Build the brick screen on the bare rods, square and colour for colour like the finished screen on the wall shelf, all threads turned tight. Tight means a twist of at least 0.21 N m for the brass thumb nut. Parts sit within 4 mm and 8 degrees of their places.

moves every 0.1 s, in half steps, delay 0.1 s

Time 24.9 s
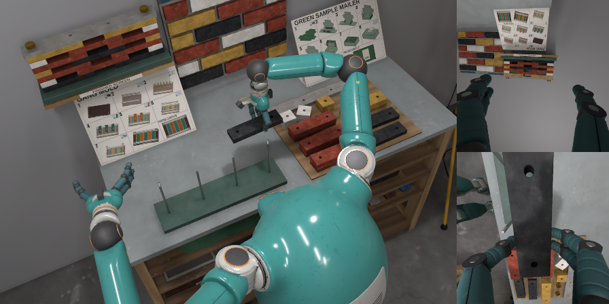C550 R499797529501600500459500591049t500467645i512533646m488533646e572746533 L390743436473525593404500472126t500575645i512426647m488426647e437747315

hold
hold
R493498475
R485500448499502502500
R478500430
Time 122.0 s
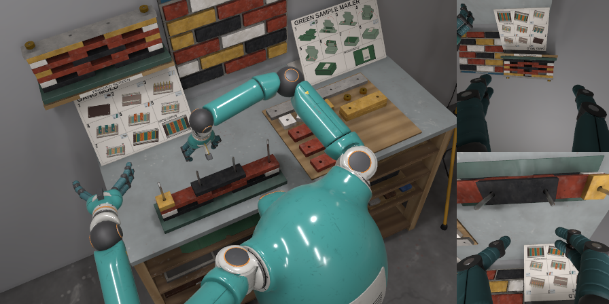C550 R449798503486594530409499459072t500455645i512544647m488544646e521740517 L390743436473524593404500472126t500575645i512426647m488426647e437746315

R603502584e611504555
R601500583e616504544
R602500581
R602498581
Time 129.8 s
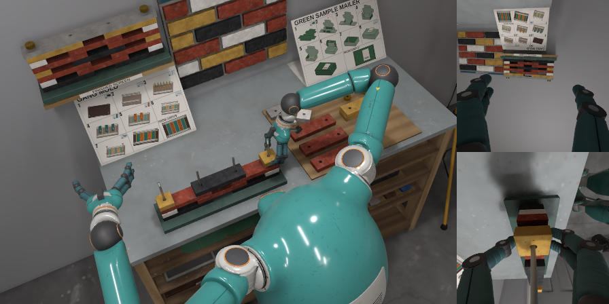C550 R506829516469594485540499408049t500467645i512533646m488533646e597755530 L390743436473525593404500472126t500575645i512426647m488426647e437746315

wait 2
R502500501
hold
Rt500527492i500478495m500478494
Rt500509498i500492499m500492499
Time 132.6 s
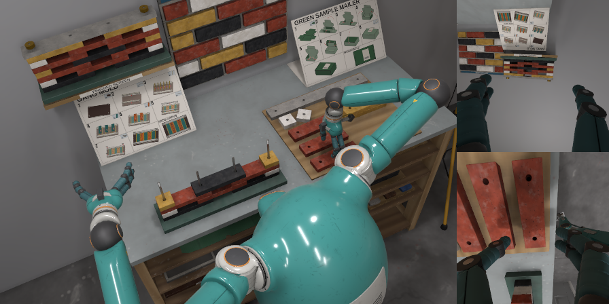C550 R561833528500600498539498408072t500455645i512544646m488544646e627750504 L390743436473525593404500472126t500575645i512426647m488426647e437746315

hold
hold
hold
hold
R500520500500496500500t500505500i500496500m500496500
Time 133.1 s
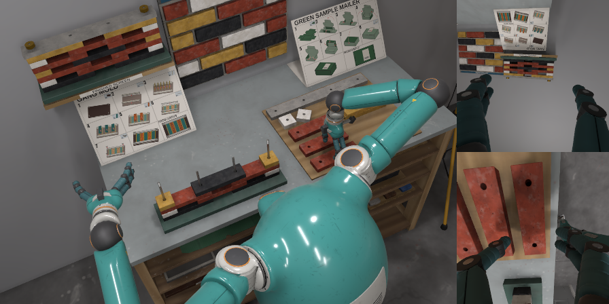C550 R563835528501600499539498408072t500455645i512544646m488544646e627750504 L390743436473525593404500472126t500575645i512426647m488426647e437746315

R502542501500492500500i500495500m500495500
R502556501500494500500t500506500i500495500m500495500
R500556500t500505500i500495500m500495500
R501546498500498500500t500505500i500495500m500495500
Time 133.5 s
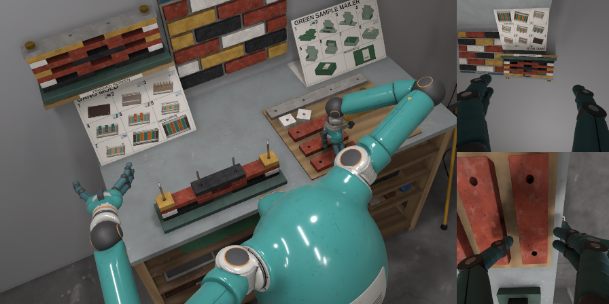C550 R563845529501600499543498410063t500460645i512540646m488540646e625751507 L390743436473525593404500472126t500575645i512426647m488426647e437746315

R501532498t500505500i500495500m500495500
R500516500t500504500i500495500m500495500
Rt500499500i500495500m500495500
R500500500t500500501i500499500m500499500
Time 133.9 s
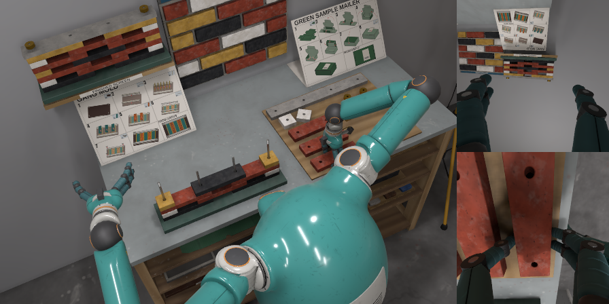C550 R563850528501600499543498410054t500464645i512535646m488535647e623753510 L390743436473525593404500472126t500575645i512426647m488426647e437746315

Rt500514498i500490499m500490499
Rt500529492i500481496m500481496
R500496500t500537486i500473492m500473492
R500474500t500535486
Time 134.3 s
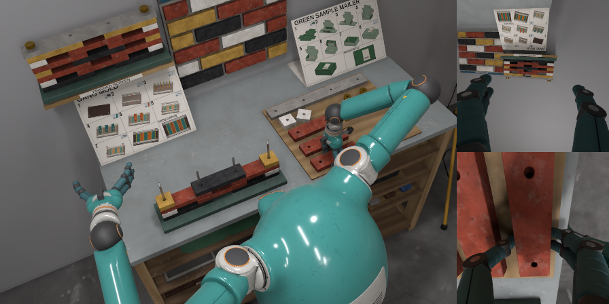C550 R563850528501600499543498410050t500466645i512534646m488534647e623753510 L390743436473525593404500472126t500575645i512426647m488426647e437746315

R500444500t500536486i500471492m500471492
R496410500i500471491
R488388502t500535486m500471491
R462386512
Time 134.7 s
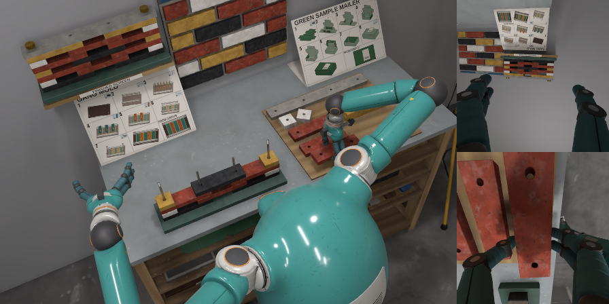C550 R562836529501600499543499410049t500467645i512534646m488534646e626751506 L391743436473525593404500472126t500575645i512426647m488426647e437746315

R434396522500502500500
R415408526
R406414527
R401420523500502500500
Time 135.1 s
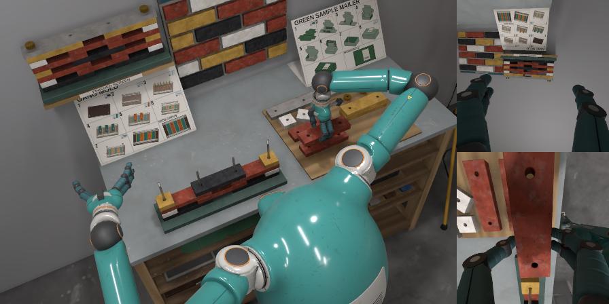C550 R548815533501600499543499410049t500467645i512534646m488534646e621750511 L390743436473525593404500472126t500575645i512426647m488426647e437746315

R397426517e407488564 Le500500500
R390438507e397480558
R383450498
R377470482500502500500
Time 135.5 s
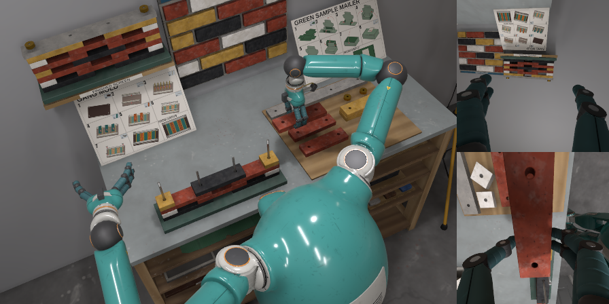C550 R525800536501600499542498409049t500467645i512534646m488533646e601748525 L390743436473525593404500472126t500575645i512426647m488426647e437746315

R376484470
R381494464502502501500e382488521
R391498464e391488510
R412498471
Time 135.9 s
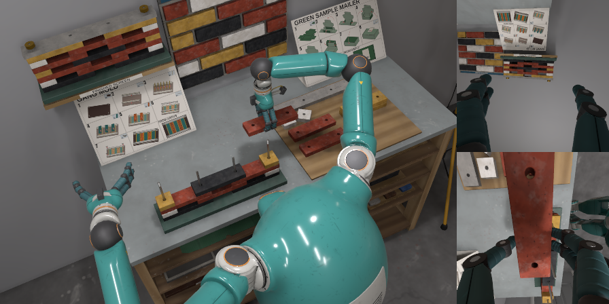C550 R499797530501600499541499409049t500467645i512534646m488533646e575746533 L390743436473525593404500472126t500575645i512426647m488426647e437746315

R439500480500502500500
R469500491
hold
hold
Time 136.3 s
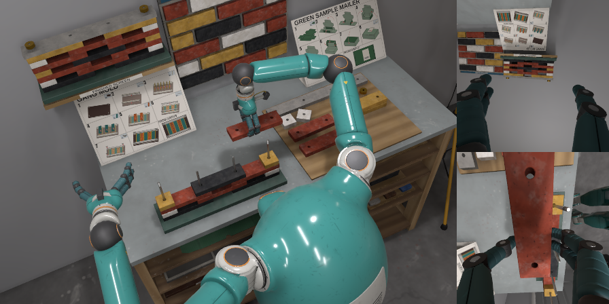C550 R487798526501600499540498408049t500467645i512534646m488533646e561745533 L390743436473525593404500472126t500575645i512426647m488426647e437746315

hold
R495498476
R486498451
R482498431
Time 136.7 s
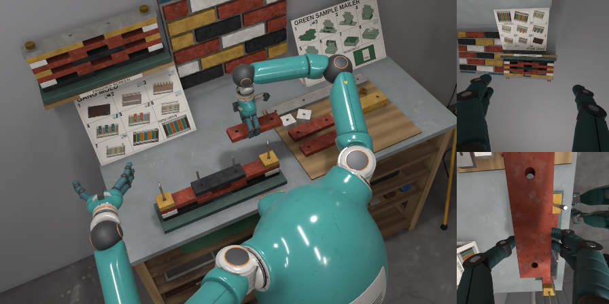C550 R487798523501600499540498408049t500467645i512534646m488533646e561745533 L390743436473525593404500472126t500575645i512426647m488426647e437746315

R482498425e471486492
R487500435e472484490
R489502454
R493510475
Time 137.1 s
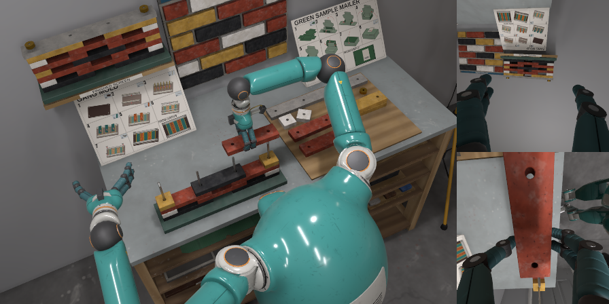C550 R483798509501600499540499408049t500467645i512534646m488534646e555743532 L390743436473525593404500472126t500575645i512426647m488426647e437746315

R497514492
R500518500
R502518501
R500522500
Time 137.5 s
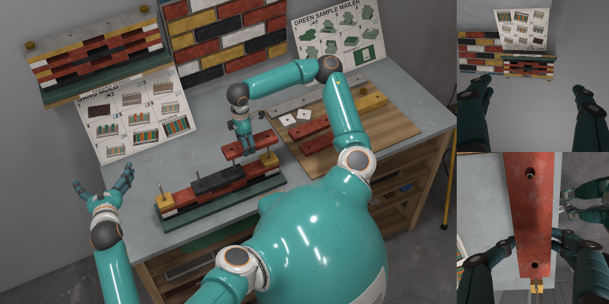C550 R483801507501600499540499408049t500467645i512534646m488533646e553744532 L390743436473525593404500472126t500575645i512426647m488426647e437746315

R500528500
R500536500
R500546500
R500558500
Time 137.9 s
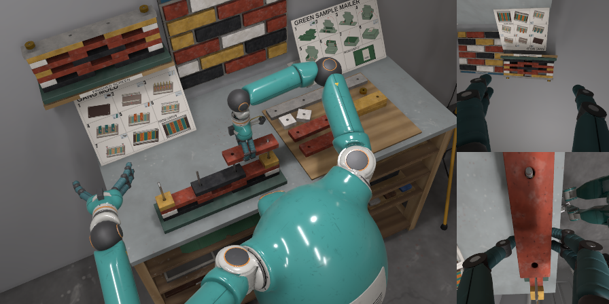C550 R483808507501600499540498408049t500467645i512534646m488533646e553747533 L390743436473525593404500472126t500575645i512426647m488426647e437746315

R500566500e497524507
R502560501
R500546500
R501532498
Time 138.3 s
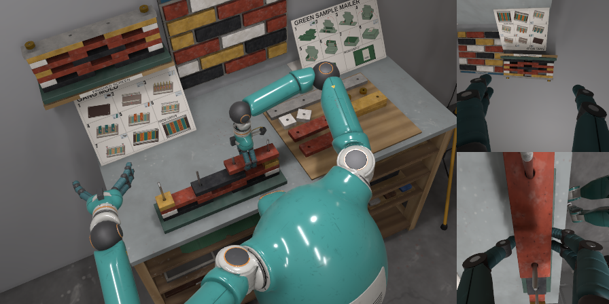C550 R483821507501600499539498408049t500467645i512534646m488533646e552752534 L390743436473525593404500472126t500575645i512426647m488426647e437746315

R500520500
hold
hold
hold
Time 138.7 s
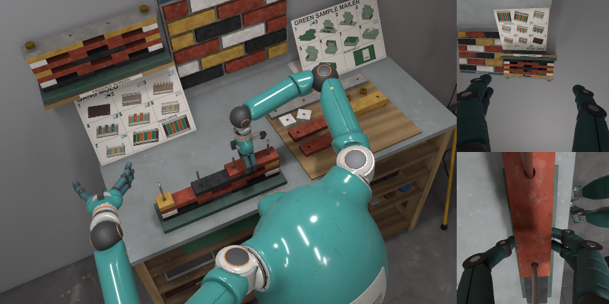C550 R483825507501600499539498408049t500467645i512534646m488533646e551755535 L390743436473525593404500472126t500575645i512426647m488426647e437746315

R500500500t500519495i500485497m500485497
Rt500501500i500499500m500499500
Rt500499500i500501500m500501500
R500496500t500498500i500503500m500503500
R500472500t500497500i500504500m500503500
R500440500t500492500i500508500m500508500
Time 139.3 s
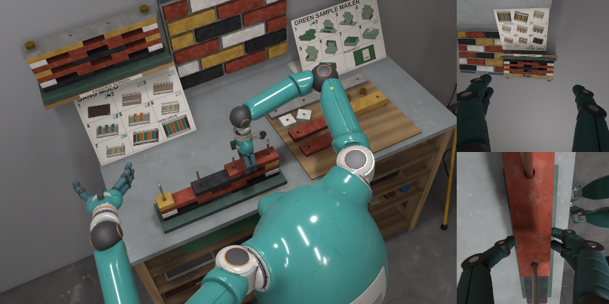C550 R483825507501600499540498408054t500464645i512536647m488536647e551755535 L390743436473525593404500472126t500575645i512426647m488426647e437746315

R502406501t500490500i500508500m500509500e512452488
R508388506m500506500e519446486
R536404533t500496500m500503500e549460493
R564434565e581482500
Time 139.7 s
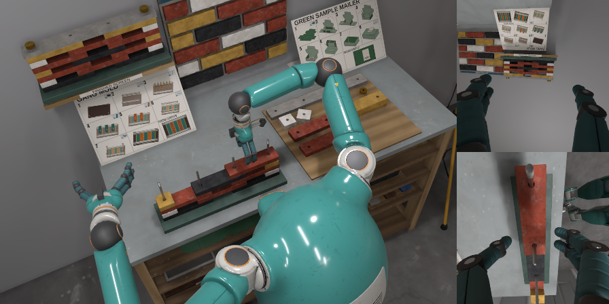C550 R484807507501600499540499408071t500455645i512543647m488544647e554746533 L390743436473525593404500472126t500575645i512426647m488426647e437746315

R585464587e601500502
R593490592e603510499
R595504593e601514493
R594500595
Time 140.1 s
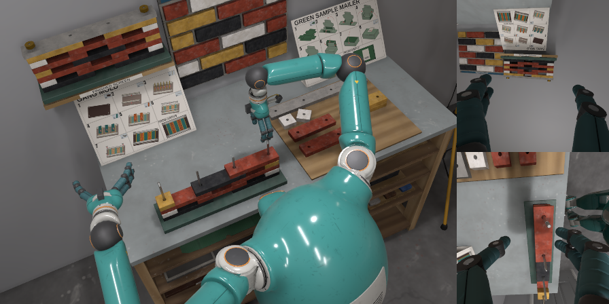C550 R500798524501600498540498408073t500454645i512544647m488544647e573745533 L391743436473525593404500472126t500575645i512426647m488426647e437746315

R594508595
R591516592500498500500
R586540587
R579564580
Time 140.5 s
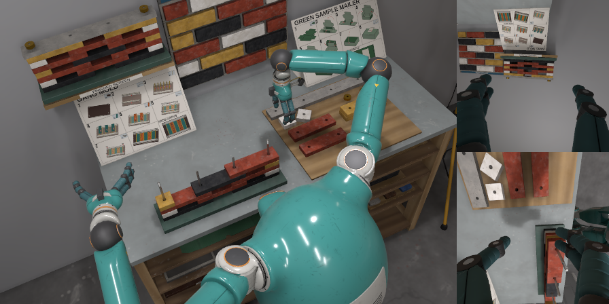C550 R520800544500600498540498408073t500454645i512544647m488544647e592749530 L390743436473525593404500472126t500575645i512426647m488426647e437746315

R568586569
R560600558e530518491
R553606553
R547600548
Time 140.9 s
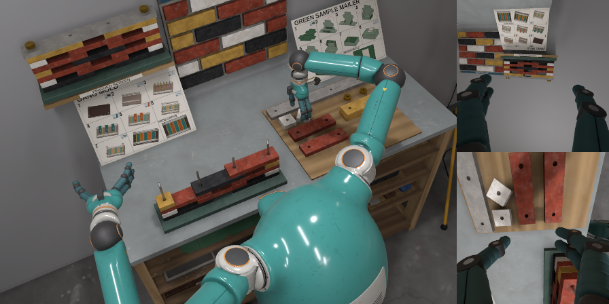C550 R536817559501600498540498409073t500454645i512544647m488544647e602754527 L390743436473525593404500472126t500575645i512426647m488426647e437746315

R538582538
R526556526
R514528513
hold
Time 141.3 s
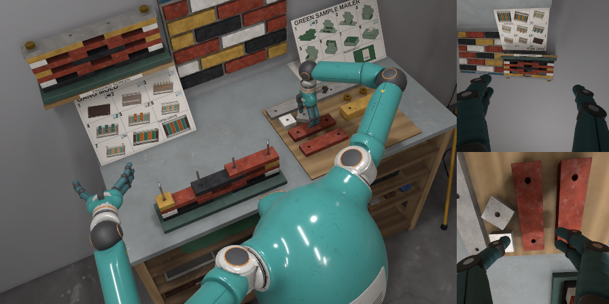C550 R544835568500600498540498409073t500454645i512544647m488544647e603758527 L390743436473525593404500472126t500575645i512426647m488426647e437747315

hold
R498500499
hold
hold
R500520500500496500500t500506500i500495500m500495500
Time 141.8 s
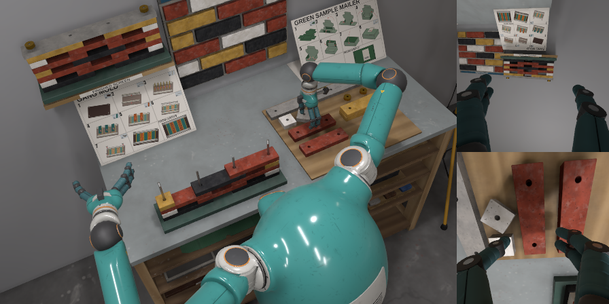C550 R544836568500600498540498408073t500454645i512544647m488544647e603758527 L390743436473525593404500472126t500575645i512426647m488426647e437746315

R500542500500494500500
R500556500500494500500i500495500m500495500
R500556500t500505500i500495500m500495500
R502546501t500505500i500495500m500495500
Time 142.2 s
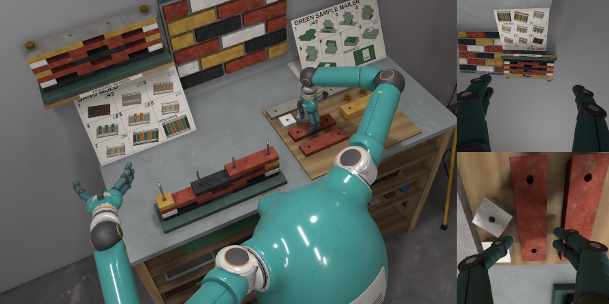C550 R544843568500600498543498410064t500459645i512540647m488540647e602761529 L390743436473525593404500472126t500575645i512426647m488426647e437746315

R500532500t500505500i500495500m500495500
R500516500t500505500i500495500m500495500
Rt500505500i500495500m500495500
Rt500501500i500499500m500499500
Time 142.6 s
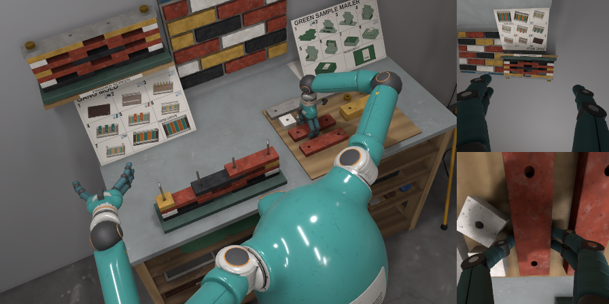C550 R544851568500600498544498410054t500464645i512535647m488535647e601763530 L390743436473525593404500472126t500575645i512426647m488426647e437746315

Rt500514497i500490498m500490498
Rt500527492i500480495m500479495
R500496500t500536486i500472492m500472492
R500474500
R500444500t500535486i500471492m500471491
R496408498e513466486
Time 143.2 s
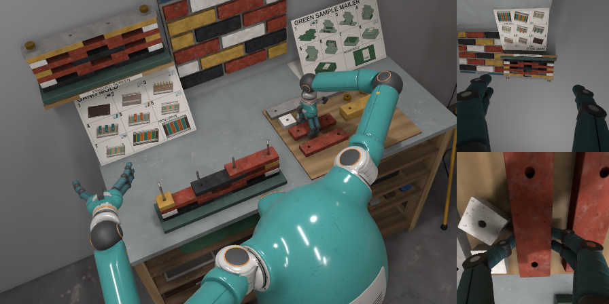C550 R544847568500600498544498410049t500467645i512534646m488534646e601763529 L390743436473525593404500472126t500575645i512426647m488426647e437747315

R486388492e508460486
R458392475
R429412458
R409426448500502500500
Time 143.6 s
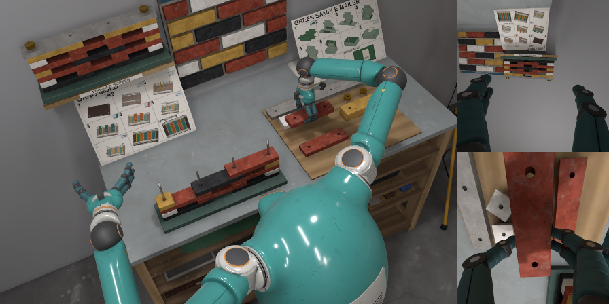C550 R539826565500600499544499410049t500467645i512534646m488534646e603756527 L391743436473525593404500472126t500575645i512426647m488426647e437746315

R402432445
R401436442
R401438442
R401438442e417476516
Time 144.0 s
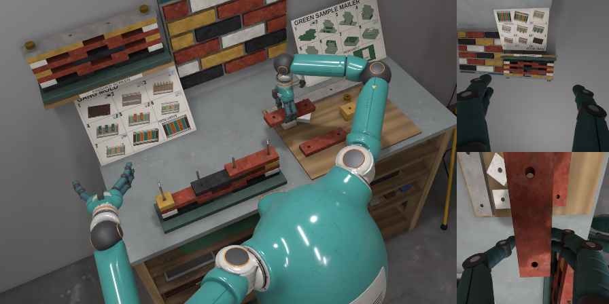C550 R518811553500600499543499410049t500467645i512534646m488534646e591753531 L390743436473525593404500472126t500575645i512426647m488426647e437746315

R400440444500502500500e410472511
R397448440e404474506
R394460437e397480501
R391474435500500500500e393484495
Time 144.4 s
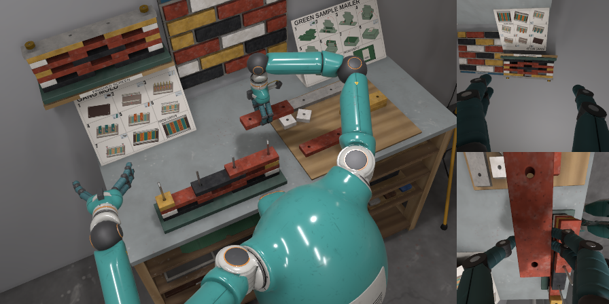C550 R496800540500600499542499409049t500467645i512534646m488534646e572748534 L390743436473525593404500472126t500575645i512426647m488426647e437747315

R388488436e387490488
R388496436500502500500e388494482
R387496434e388494471
R389502435e385500463
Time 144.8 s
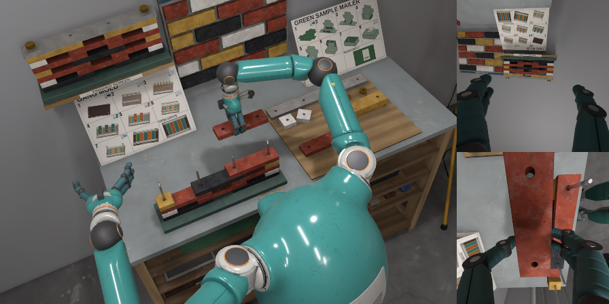C550 R472798526501600498541498409049t500467645i512534646m488534646e549745532 L390743436473525593404500472126t500575645i512426647m488426647e437746315

R388496436e388498452
R389500435500502500500e388504441
R389498435e389504428
R392498438e394508417
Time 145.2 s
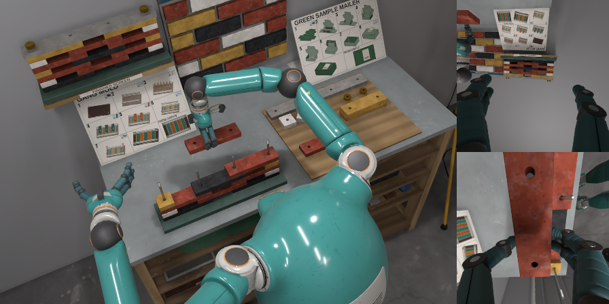C550 R448798512501600498540498409049t500467645i512534646m488534646e524746521 L390743436473525593404500472126t500575645i512426647m488426647e437746315

R399500441e400514409
R420500454e421514416
R444498469
R473500486
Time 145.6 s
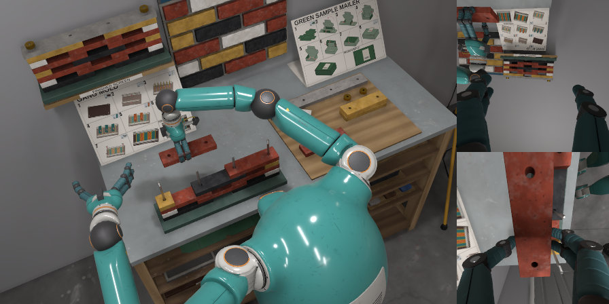C550 R428798501502600497540497409049t500467645i512534646m488534646e503748503 L390743436473525593404500472126t500575645i512426647m488426647e437746315

R493496497
hold
R500498500
R500500496
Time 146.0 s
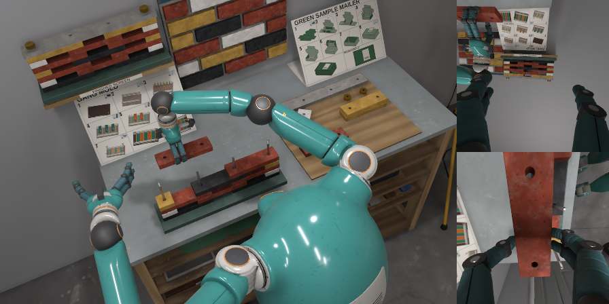C550 R426798499501600498540497409049t500467645i512534646m488534646e499749498 L390743436473525593404500472126t500575645i512426647m488426647e437746315

R493500475
R488498453
R483496434
R482498427
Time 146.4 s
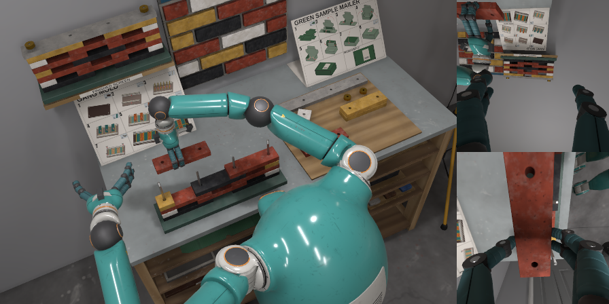C550 R424798493501600498540498408049t500467645i512534646m488534646e498749496 L390743436473525593404500472126t500575645i512426647m488426647e437746315

R485500435
R488502453
R493508475
R499514493
